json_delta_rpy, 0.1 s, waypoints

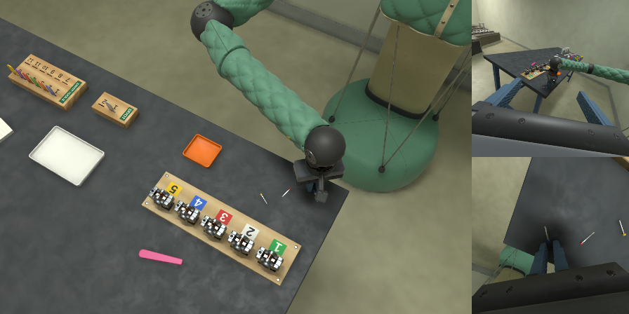R 747 -16 15, -1 0 -100, 70 -72 -1, 13. L 584 354 317, 49 -85 -20, -86 -51 5, 110. Camera 1220 114 1056, -37 -29 -88, -56 83 -4

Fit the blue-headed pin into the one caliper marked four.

{"right": {"position": {"x": 0.3, "y": 1.1, "z": -2.5}, "rotation": {"roll": -0.3, "pitch": 0.0, "yaw": 0.3}}, "left": {"position": {"x": 0.0, "y": -0.5, "z": 0.2}, "rotation": {"roll": 0.0, "pitch": -0.1, "yaw": 0.0}}}
